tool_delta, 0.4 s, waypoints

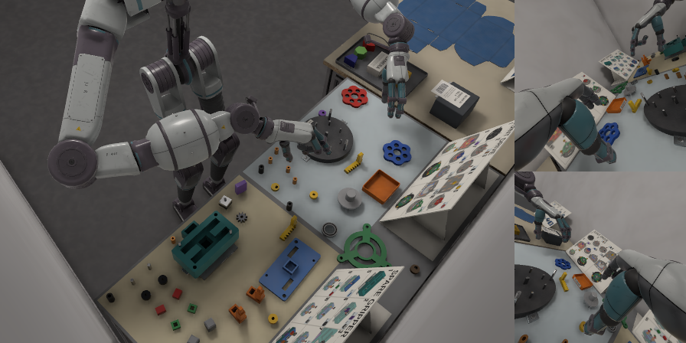R 187 1226 886, 41 91 -5, 90 -42 -11, 69, tips 22 -5 153, 22 115 155, 8 55 93. L 470 1270 1120, -1 89 -46, 1 46 89, 105, tips 22 5 153, 30 -120 155, 6 -121 154. Base. Camera 2249, 2 83 56, 100 -3 0

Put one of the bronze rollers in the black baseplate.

R519489497507501499477t500517500i500485500m500499500 L500504508502500500468t500483500i500516500m500517500 B500500500
